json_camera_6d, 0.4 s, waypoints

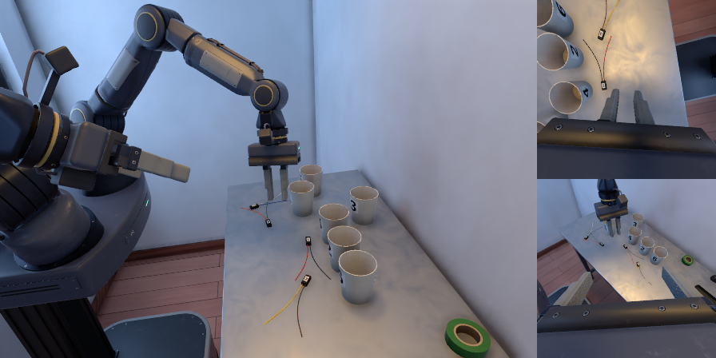R -159 -11 443, 61 24 76, 77 5 -64, 110. L 21 36 737, 8 97 22, -96 2 27, 22. Camera 511, -9 -88 -46
{"right": {"position": [-0.159, -0.011, 0.443], "rotation": [0.192, -0.970, 0.153, 0.769, 0.052, -0.638], "gripper": 0.110}, "left": {"position": [0.021, 0.036, 0.737], "rotation": [-0.261, 0.234, -0.937, -0.962, 0.019, 0.272], "gripper": 0.022}}

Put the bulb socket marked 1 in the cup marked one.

{"right": {"position": [-0.159, -0.011, 0.442], "rotation": [0.190, -0.970, 0.153, 0.769, 0.051, -0.637], "gripper": 0.110}, "left": {"position": [0.072, 0.151, 0.692], "rotation": [-0.419, 0.460, -0.783, -0.904, -0.127, 0.409], "gripper": 0.022}}
